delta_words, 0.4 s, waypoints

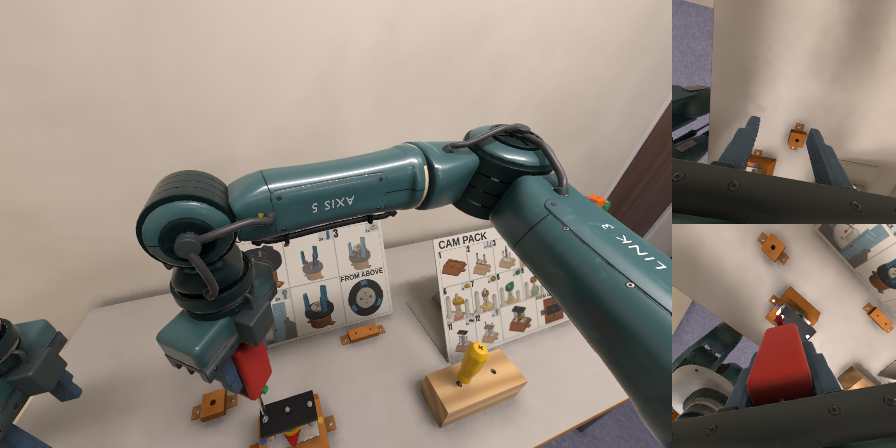R -112 305 167, 0 100 1, 34 -1 94, 42. L -353 367 127, -2 100 0, -29 0 96, 53. Base. Head -8 32. Camera 596, 0 53 85, 100 0 0

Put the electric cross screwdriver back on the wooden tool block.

R right 51 up 40 away 27 cw 10 close 11 L right 0 E500501
